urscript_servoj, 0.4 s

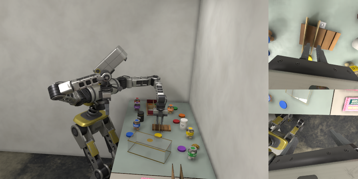R joints 141 53 -107 108 126 -104 5, 350 -232 340, 0 0 -100, 76 -65 0, 110. L joints 90 60 -100 108 87 -80 -6, 418 269 60, 0 0 -100, 81 58 0, 23. Torso joints 318. Base. Camera 1273 -1096 938, -59 72 -35, 77 64 2
servoj([2.4563, 0.9295, -1.8652, 1.8887, 2.1920, -1.8162, 0.0899]) # right
rq_move(0) # right
servoj([1.5757, 1.0424, -1.7524, 1.8914, 1.5204, -1.4050, -0.0976]) # left
rq_move(202) # left
set_torso([0.318])
set_base([0.000, 0.000, 0.0000])

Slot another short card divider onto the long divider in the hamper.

servoj([1.5266, 1.0355, -1.7659, 1.8787, 1.4794, -1.3525, -0.0962]) # left
set_base([0.000, 0.000, 0.0001])
